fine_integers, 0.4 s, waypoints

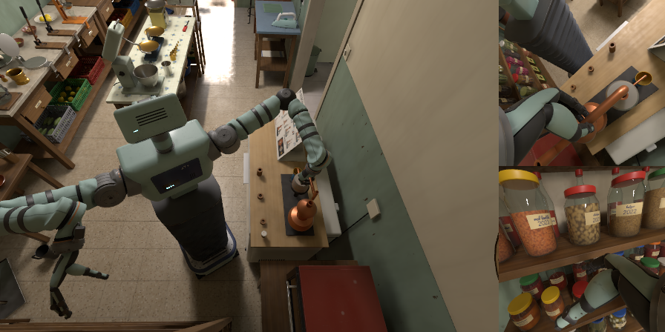R 361 -319 596, 73 30 -61, 39 -92 2, 81, tips 13 -10 103, 18 89 104, 3 90 105. L 305 516 342, 25 51 -82, 32 76 57, 9, tips 13 -28 104, 18 -48 105, 4 -50 105. Base. Camera 588 -17 1245, -45 31 -84, 51 86 4
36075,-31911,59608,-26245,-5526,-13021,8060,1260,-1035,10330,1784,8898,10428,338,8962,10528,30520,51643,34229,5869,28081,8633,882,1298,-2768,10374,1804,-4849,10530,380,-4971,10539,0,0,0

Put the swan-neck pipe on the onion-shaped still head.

36130,-31940,59573,-26249,-5518,-13016,8060,1258,-1031,10331,1785,8896,10429,337,8961,10529,30469,52346,33238,6557,27747,8699,0,1757,-5563,8982,1608,-2455,9233,398,-4267,10237,8,-11,0
